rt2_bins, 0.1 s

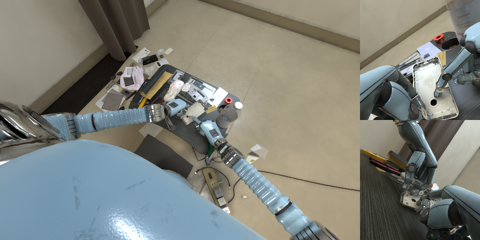R 504 44 272, 3 24 -97, 59 78 21, 0, tips 34 119 86, 32 167 126, 6 63 69, -9 58 62, -21 58 56. L 521 159 298, -13 -12 -98, -98 14 11, 0, tips 18 -75 126, 17 -104 127, 7 -68 81, -9 -63 72, -20 -60 62. Camera 276 29 925, 31 19 -93, 52 -86 0

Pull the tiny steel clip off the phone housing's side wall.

0 127 129 129 128 128 128 255 128 128 128 128 128 128 128 128 128 128 128 128 128 128 128 128 128 128 128 128 128 255 128 128 128 128 128 128 128 128 128 128 128 128 128 128 128
